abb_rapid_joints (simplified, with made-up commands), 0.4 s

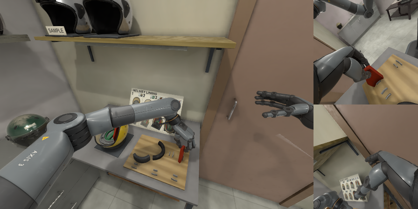R joints -9 38 47 131 89 -63 57, 477 -394 383, 46 86 -23, 89 -45 10, 96, tips 17 -13 122, 29 106 123, 6 107 125, -18 107 121. L joints 81 24 -73 79 120 -66 -63, 491 -140 125, -4 -5 -100, 56 83 -7, 16, tips 16 -31 124, 25 -63 125, 6 -65 124, -13 -40 67. Torso joints 584. Base. Camera 139 -2 613, 83 -2 -55, -2 -100 0
T_ROB_R: MoveAbsJ [-8.6,38.5,47.2,131.0,89.2,-63.4,56.8], v10, fine, tool0;
T_ROB_R: g_MoveTo 96.0;
T_ROB_R: Set_thumb [16.8,-12.7,121.9];
T_ROB_R: Set_index [29.1,106.0,123.5];
T_ROB_R: Set_middle [5.6,107.0,124.6];
T_ROB_R: Set_ring [-18.0,106.8,121.1];
T_ROB_L: MoveAbsJ [80.8,24.5,-72.7,79.0,119.8,-66.1,-63.0], v10, fine, tool0;
T_ROB_L: g_MoveTo 16.0;
T_ROB_L: Set_thumb [16.5,-31.3,123.8];
T_ROB_L: Set_index [24.9,-62.7,124.7];
T_ROB_L: Set_middle [5.6,-64.9,124.3];
T_ROB_L: Set_ring [-13.1,-40.3,66.5];
Set_torso [583.5];
Set_base [0.0,0.0,0.0];

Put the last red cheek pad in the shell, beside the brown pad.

T_ROB_L: MoveAbsJ [80.8,24.4,-72.7,78.9,119.7,-66.1,-63.0], v10, fine, tool0;
T_ROB_L: g_MoveTo 8.9;
T_ROB_L: Set_thumb [17.4,-33.1,123.9];
T_ROB_L: Set_index [24.7,-59.9,124.9];
T_ROB_L: Set_middle [5.6,-58.0,124.3];
T_ROB_L: Set_ring [-13.3,-40.6,66.0];
